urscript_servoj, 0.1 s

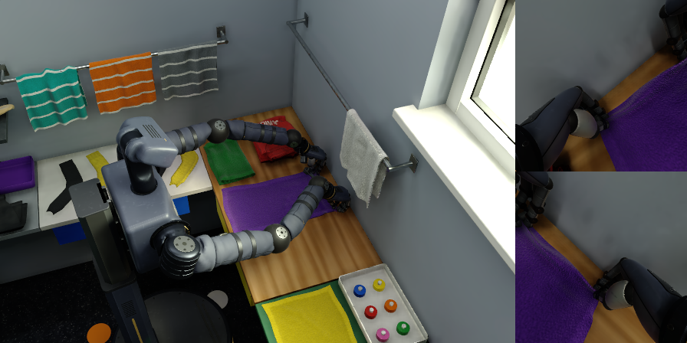R joints 69 3 -73 40 40 -53 43, 750 -39 817, 3 0 -100, 100 4 3, 0, tips 15 39 124, 22 52 126, 2 49 126, -13 47 121, -28 49 109. L joints 83 11 -115 31 105 -33 7, 779 159 818, 2 -1 -100, -97 24 -2, 0, tips 15 -37 125, 21 -51 126, 4 -52 126, -12 -47 121, -28 -49 109. Torso joints 657. Base. Camera -100 -1083 2397, 30 62 -73, 90 -44 -1
servoj([1.2124, 0.0504, -1.2701, 0.7014, 0.6932, -0.9314, 0.7463]) # right
rq_move(255) # right
set_thumb([0.015, 0.039, 0.124]) # right
set_index([0.022, 0.052, 0.126]) # right
set_middle([0.002, 0.049, 0.126]) # right
set_ring([-0.013, 0.047, 0.121]) # right
set_little([-0.028, 0.049, 0.109]) # right
servoj([1.4423, 0.1992, -2.0063, 0.5413, 1.8364, -0.5691, 0.1159]) # left
rq_move(255) # left
set_thumb([0.015, -0.037, 0.125]) # left
set_index([0.021, -0.051, 0.126]) # left
set_middle([0.004, -0.052, 0.126]) # left
set_ring([-0.012, -0.047, 0.121]) # left
set_little([-0.028, -0.049, 0.109]) # left
set_torso([0.657])
set_base([0.000, 0.000, 0.0000])

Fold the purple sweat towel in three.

servoj([1.2091, 0.0400, -1.2714, 0.6780, 0.6949, -0.9206, 0.7401]) # right
set_thumb([0.021, 0.078, 0.102]) # right
set_index([0.019, 0.029, 0.114]) # right
set_middle([0.006, 0.037, 0.119]) # right
servoj([1.4318, 0.1882, -1.9941, 0.5125, 1.8475, -0.5755, 0.0902]) # left
set_thumb([0.021, -0.078, 0.102]) # left
set_index([0.019, -0.028, 0.114]) # left
set_middle([0.005, -0.040, 0.119]) # left
set_ring([-0.012, -0.048, 0.122]) # left
set_little([-0.028, -0.050, 0.109]) # left
set_base([0.000, 0.000, 0.0001])
